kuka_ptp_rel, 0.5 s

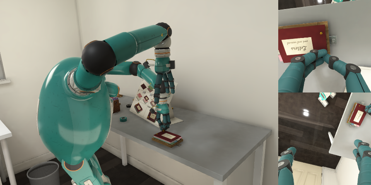R joints 89 110 -57 121 117 -99 -9, 310 -384 325, 1 0 -100, 68 73 1, 126, tips 0 -75 146, 12 74 147, -12 74 147. L joints 96 15 -87 80 -92 76 -169, 411 -94 53, 0 0 -100, -30 95 0, 0, tips 0 5 143, 12 -3 144, -12 -8 146. Torso joints 479. Base. Camera 9 -1142 539, 25 94 -24, 96 -27 -6

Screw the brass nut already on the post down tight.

R: PTP_REL {A1 0.02, A2 0.09, A3 0.03, A4 0.16, A5 0.06, A6 0.02, A7 0.08}
L: PTP_REL {A1 0.22, A2 0.23, A3 0.38, A4 0.22, A5 0.56, A6 0.36, A7 -0.17}
L: SET_thumb({thumb_x 0.0, thumb_y 20.9, thumb_z 9.9})
L: SET_index({index_x 0.0, index_y -17.2, index_z 6.6})
L: SET_middle({middle_x 0.0, middle_y -19.2, middle_z 7.0})
